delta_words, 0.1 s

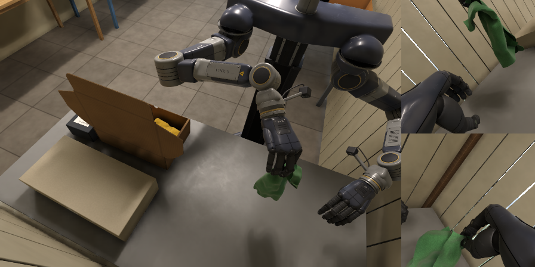R 230 506 258, 9 91 -41, 18 -42 -89, 0, tips 14 40 124, 22 50 126, 7 52 127, -13 48 122, -27 49 110. L 418 691 214, -46 84 -28, 70 54 47, 40, tips 15 -19 124, 21 -74 125, 4 -74 125, -12 -75 122, -27 -77 109. Base. Camera 1642, 3 81 59, 100 -4 0

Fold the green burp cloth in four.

R right 0t506534482i497478489m497487493r500500500l500500500 L left 5 up 9 away 7 tipnear 5 cw 2 tipleft 5t500500500i500500500m500500500r499500500l500500500 B500500500
